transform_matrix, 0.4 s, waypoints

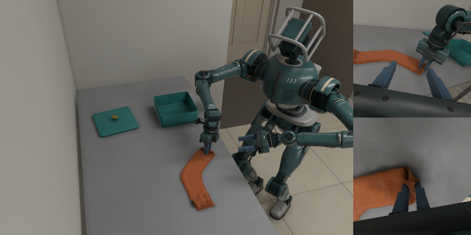R 558 -83 15, 11 2 -99, -97 -21 -11, 14. L 518 77 137, 58 -76 -29, -80 -60 -4, 65. Base. Camera 1512 687 1131, -56 -58 -60, -72 69 0
right matrix: 0.214 -0.971 0.105 0.558 -0.977 -0.213 0.017 -0.083 0.006 -0.106 -0.994 0.015; gripper: 0.014
left matrix: 0.141 -0.800 0.583 0.518 -0.251 -0.599 -0.761 0.077 0.958 -0.039 -0.285 0.137; gripper: 0.065
base: 0.000 0.000 0.000

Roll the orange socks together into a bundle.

right matrix: 0.213 -0.972 0.100 0.568 -0.977 -0.213 0.011 -0.081 0.011 -0.101 -0.995 0.012; gripper: 0.000
left matrix: 0.141 -0.800 0.583 0.518 -0.251 -0.598 -0.761 0.077 0.958 -0.039 -0.285 0.137
